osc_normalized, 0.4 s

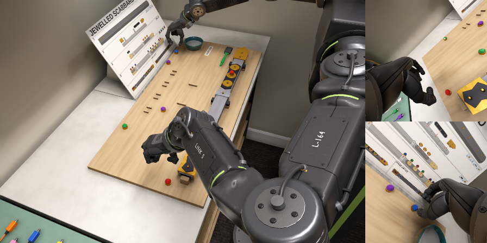R 662 -346 70, 0 0 -100, 100 1 0, 28, tips 12 19 104, 20 59 105, 5 60 105, -9 34 56, -18 33 50. L 431 298 128, 0 0 -100, -100 0 0, 22, tips 14 -15 90, 13 -64 91, 5 -36 62, -8 -34 55, -17 -33 50. Base. Camera 190 703 744, 28 -64 -71, -93 -37 -3

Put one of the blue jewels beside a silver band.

[-0.004, 0.001, -0.190, 0.000, 0.000, 0.000, 0.32, 0.000, 0.000, 0.000, 0.000, 0.000, 0.000, 0.000, 0.000, 0.000, 0.000, 0.000, 0.000, 0.000, 0.000, 0.000, 0.000, 0.000, 0.000, 0.000, 0.000, 0.000, 0.45, 0.000, 0.000, 0.000, 0.000, 0.000, 0.000, 0.000, 0.000, 0.000, 0.000, 0.000, 0.000, 0.000, 0.000, 0.000, 0.000, 0.000, 0.000]
